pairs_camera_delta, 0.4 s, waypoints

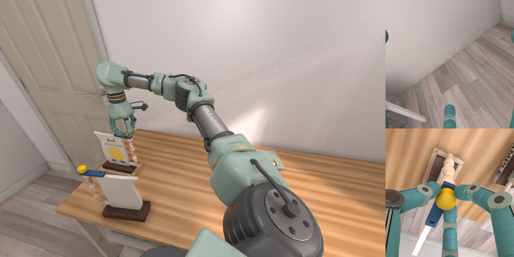R -276 22 623, 0 84 55, -32 52 -79, 20, tips 0 -21 147, 12 8 146, -15 9 146. L -566 275 -173, -83 -7 56, 51 -50 70, 142, tips 0 82 147, 71 -41 147, -71 -41 147. Base. Head -56 33. Camera 1371, 0 -84 -54

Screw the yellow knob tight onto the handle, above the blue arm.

R: position x=+0 y=-1 z=+0 rotation rx=+0.2 ry=+46.4 rz=+30.2 grip=-14 thumb thumb_x=+0 thumb_y=+3 thumb_z=-1 index index_x=-1 index_y=-1 index_z=+0 middle middle_x=+3 middle_y=-5 middle_z=-2 | L: position x=+0 y=+0 z=+0 rotation rx=+0.0 ry=+0.0 rz=+0.1 | base forward=+0 left=+0 turn_left=+0.0 | head pan=+0.2 tilt=+0.0
